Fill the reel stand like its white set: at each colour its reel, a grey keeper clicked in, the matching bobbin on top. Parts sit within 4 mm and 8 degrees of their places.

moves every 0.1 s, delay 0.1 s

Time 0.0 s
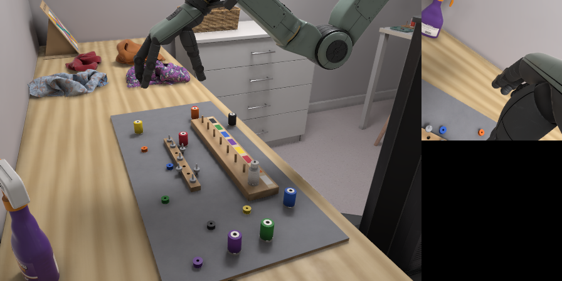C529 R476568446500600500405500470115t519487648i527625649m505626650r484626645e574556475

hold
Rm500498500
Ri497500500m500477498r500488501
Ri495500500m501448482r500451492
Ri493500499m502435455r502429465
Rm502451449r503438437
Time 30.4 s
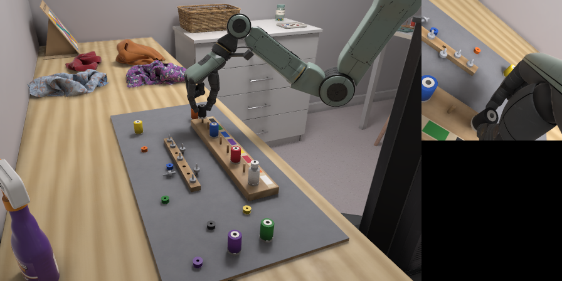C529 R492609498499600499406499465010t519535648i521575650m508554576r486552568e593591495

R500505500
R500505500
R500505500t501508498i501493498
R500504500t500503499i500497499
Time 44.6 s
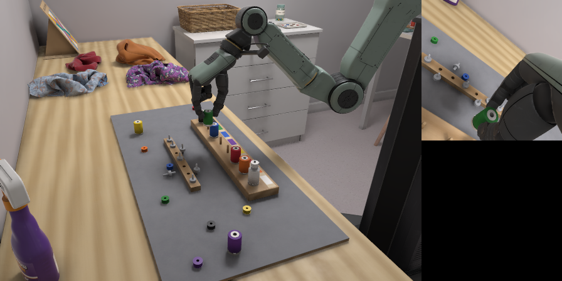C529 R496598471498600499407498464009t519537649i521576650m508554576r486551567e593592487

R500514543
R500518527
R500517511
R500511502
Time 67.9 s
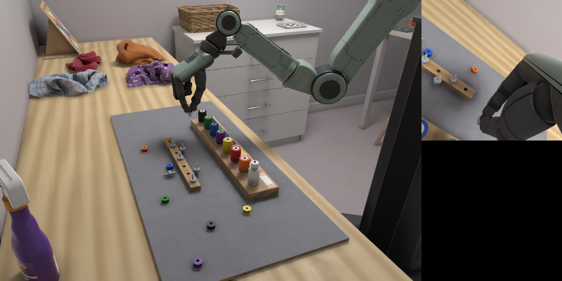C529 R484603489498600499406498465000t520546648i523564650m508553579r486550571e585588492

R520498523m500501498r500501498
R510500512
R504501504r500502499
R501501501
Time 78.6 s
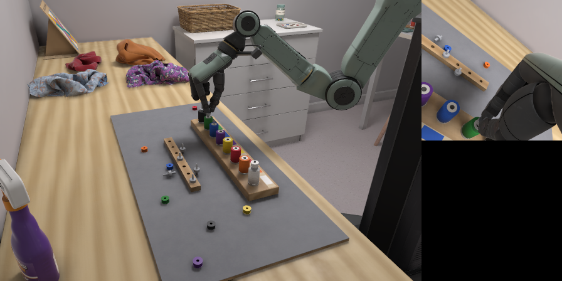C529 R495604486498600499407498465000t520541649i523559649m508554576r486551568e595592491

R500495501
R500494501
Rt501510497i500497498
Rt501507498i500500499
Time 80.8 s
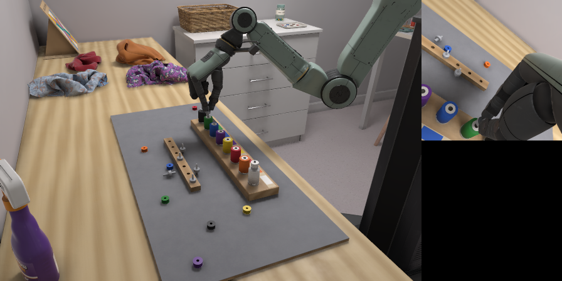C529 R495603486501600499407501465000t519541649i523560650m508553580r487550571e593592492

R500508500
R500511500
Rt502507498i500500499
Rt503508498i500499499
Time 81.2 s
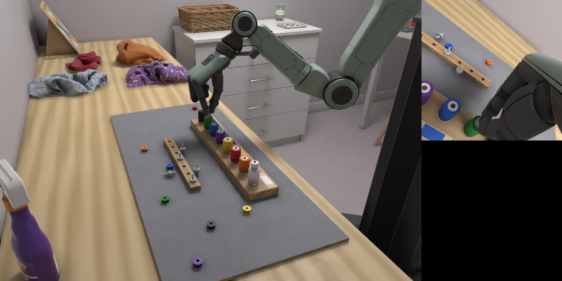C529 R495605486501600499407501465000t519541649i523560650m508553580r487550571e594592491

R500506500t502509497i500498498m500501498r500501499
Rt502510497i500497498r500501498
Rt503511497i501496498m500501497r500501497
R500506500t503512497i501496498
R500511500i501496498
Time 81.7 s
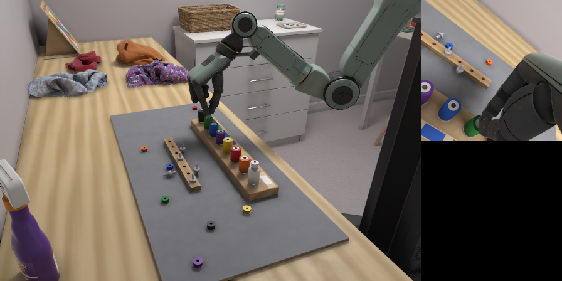C529 R495605486501600499407501465000t519541649i523559649m508554578r486551569e594592491

R500516500i501496498m500500499
R500516500
R501516500t501509498i500498499
R500509500t500503499i500499500
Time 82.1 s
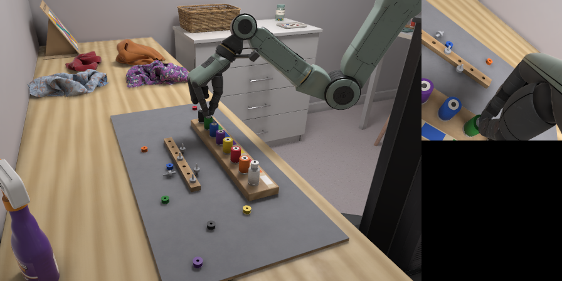C529 R495607486500600499406500465000t519541649i524559649m508554576r486551568e595592491

R500500500t500499500i500501500m500500501
R499499500
R500499500t501499500i500501500
hold
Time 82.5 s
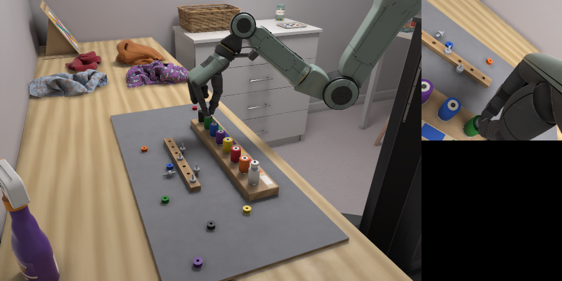C529 R495606486502600499406501465000t519539649i524559649m508554577r486551568e594592491

Rt500498500i499505502
Rt500495500i498511502m500499503r500499503
Rt500492499i496521501m500499507r500499506
Rt500495499i497519498m500498509r500497508
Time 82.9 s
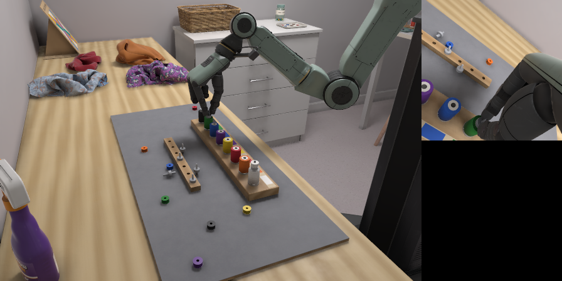C529 R495606486501600499407501465001t519537649i523561650m508554577r486551568e594592491

Rt500499500i498516498m500500507r500498508
Rt500502500i499503499m500500503
Rt500503500i500497501m500500503r500500503
Rt500503500m500500503r500500502
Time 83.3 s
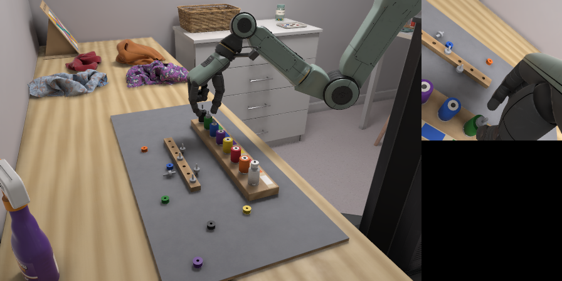C529 R495606486501600499407501465015t519532649i520580649m508552586r487548578e594592491

Rt500503500
Rt500503500
Rt500503500i500499500
hold
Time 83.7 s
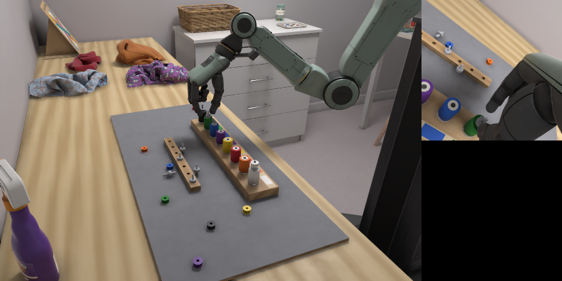C529 R495606486501600499407501465008t519536648i521575650m508552589r487548580e594592491

R500496500
R500488500
R496482493
R488481480500500501500
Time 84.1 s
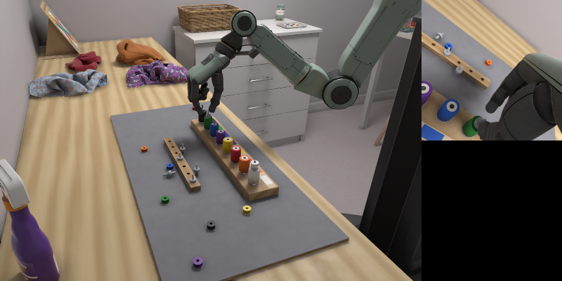C529 R495602486501600499406501465006t519538648i521574650m508552589r487548580e591591491

R482491468
R477509461500500501500
R476523459
R477528460500500502500
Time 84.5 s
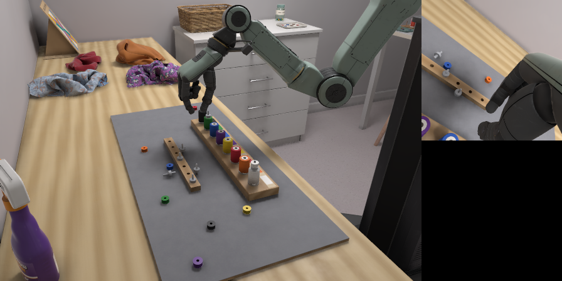C529 R488601474500600500406500465006t519538648i521574650m508552589r487548580e587589487

R481527466
R487521477
R493513488
R497505496
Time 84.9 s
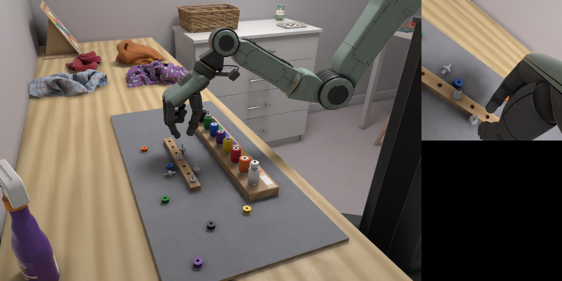C529 R479612460499600500407500465006t519538648i521574650m508552589r487548580e585588482

hold
hold
hold
R500506500
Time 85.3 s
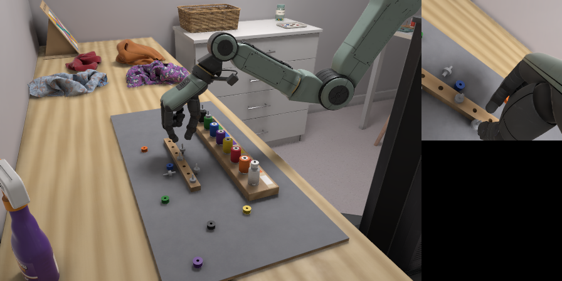C529 R478613458499600500406499465006t519538648i521574650m508552589r487548580e585588482

R501511500t500501500i500499500
R501512500t500504500i500496500
R500511500
R500508500t500504500i500496500
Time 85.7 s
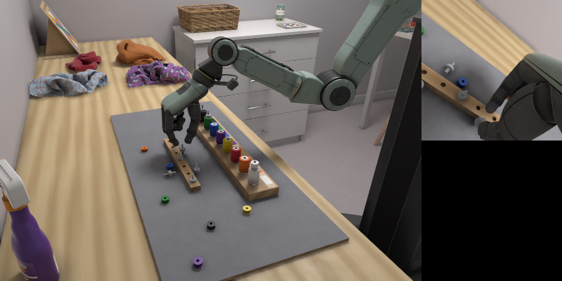C529 R478617458499600500406499465003t519540649i521572650m508552589r487548580e587589482

R500504500t500504500i501496500
R500502500t500504500i501496500
Rt500504500i501496500
Rt500504500i500496500
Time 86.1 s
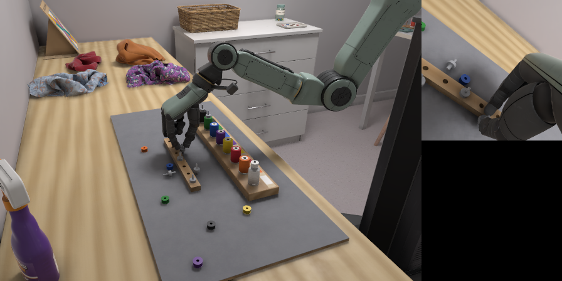C529 R478619458499600500406499465000t520545649i522568650m508552589r487548580e587589482

Rt500504500i500495500
Rt500502499i500498499
Rt501506498i501494498m500500498r500501498
Rt501510496i502491496m500499496r500500496
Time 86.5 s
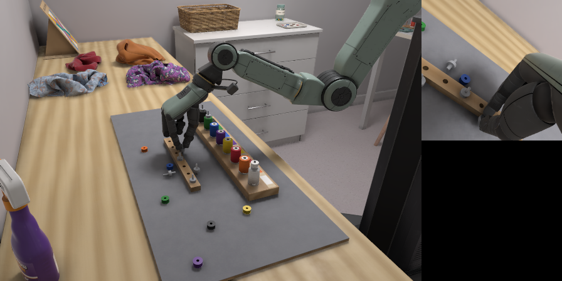C529 R478619458498600500406498465000t519545649i522566651m508552589r487548580e587589482

hold
R500494500t501510497i502490497m500500496r500500496
R501487501i501490497m500500496r500500497
R507477505m500500496r500500497
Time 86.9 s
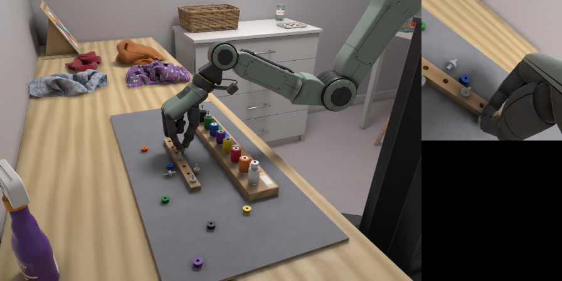C529 R478618458499600500406499465000t519547648i523566650m508552585r487548575e587589482

R515470511m500500496r500501497
R525471518
R533476524t502510497m500500496r500501497
R536482526
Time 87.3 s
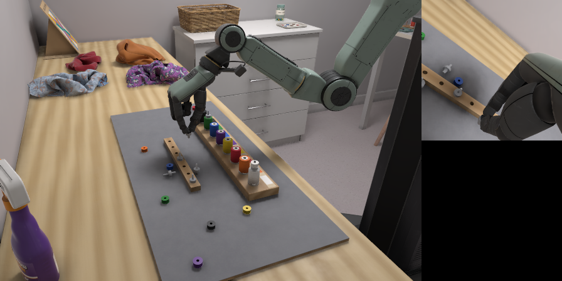C529 R487605464498600500406498465000t519547648i522565650m508552580r486549571e591591485

R535487525m500501497r500501497
R527495519
R516502511
R507504505m500501499r500501499
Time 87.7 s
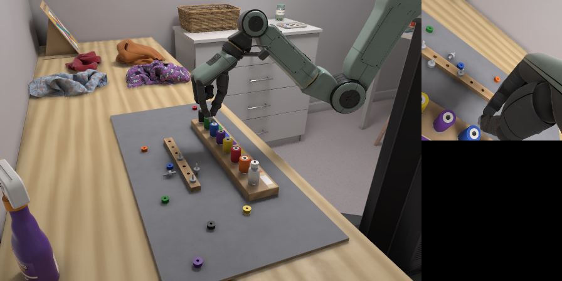C529 R500601474498600499406497465000t519547648i522565650m508553577r486550568e599594487

hold
hold
R500500500
hold
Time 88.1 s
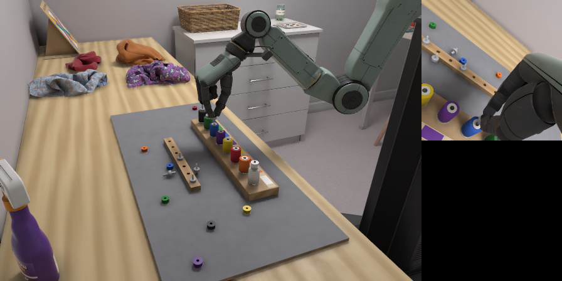C529 R501602474498600500406498465000t519547648i522565650m508554576r486551568e599594487

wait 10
R500502500
R500504500
R500505500
R500506500
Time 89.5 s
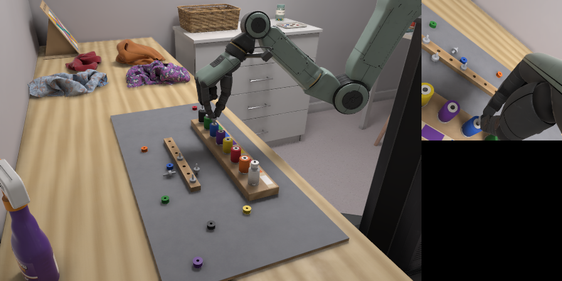C529 R501603474499600500406498465000t519547648i522565650m508554576r486551568e600594487

R500509500
R501511500
R501510500
hold
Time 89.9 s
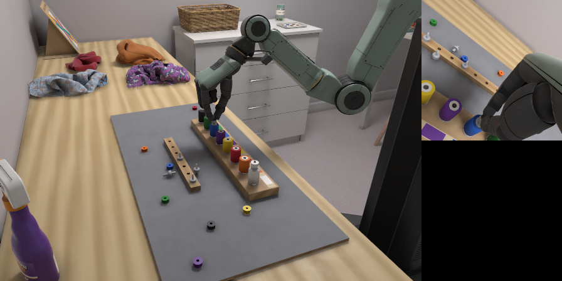C529 R501605474498600500406498465000t519547648i522565650m508554576r486551568e601594487

hold
R501508500
R502513500
R503518500
